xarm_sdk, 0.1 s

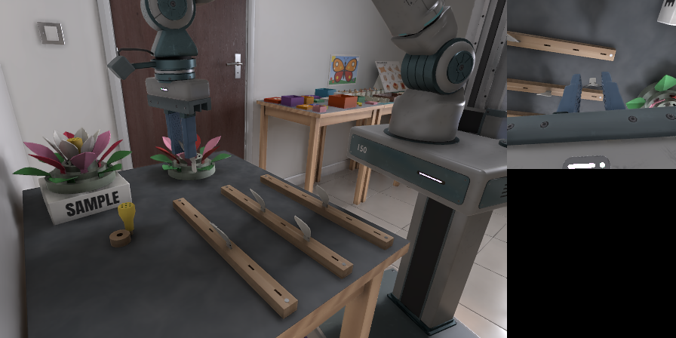R 632 -10 919, -4 -2 -100, 50 -87 0, 26. Base. Camera 700 496 1080, -35 -86 -37, -93 36 2
arm.set_servo_cartesian([632.1, -9.7, 919.4, -179.9, 2.7, 29.8])
arm.set_gripper_position(198)
base.move(0.0, 0.0, 0.0)

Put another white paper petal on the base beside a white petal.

arm.set_servo_cartesian([618.6, -56.2, 931.3, -180.2, 2.3, 47.8])
arm.set_gripper_position(194)
